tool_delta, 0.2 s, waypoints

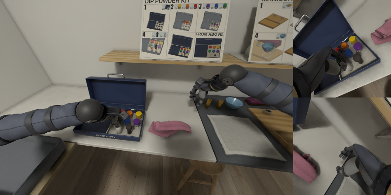R 265 343 432, 0 100 0, -16 0 99, 34, tips 15 23 124, 24 71 125, 6 71 125, -10 40 66, -22 39 60. L -145 412 337, 0 100 3, -13 3 -99, 8, tips 15 -37 124, 24 -59 125, 6 -60 125, -10 -42 56, -22 -42 51. Base. Head -4 36. Camera 495, 0 59 81, 100 0 0

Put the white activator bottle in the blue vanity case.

R500500500500500500499t500500500i500500500m500500500r500500500l500500500 L500500510500500500492t501486495i498508497m500507497r500500500l500500500 B500500500
